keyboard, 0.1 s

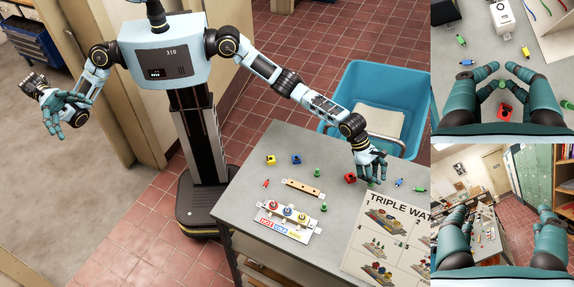R -527 671 753, 73 7 -68, -65 35 -67, 112, tips 19 -66 131, 19 66 131, -19 66 131, -19 -66 131. L 408 1108 740, 37 81 -45, -78 0 -63, 8, tips 19 12 131, 19 -12 131, -19 -13 132, -19 13 131. Base. Camera 2080, -11 75 66, 99 15 0

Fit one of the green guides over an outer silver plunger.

L> a18 r8 s7 e1 middle 0 1 0
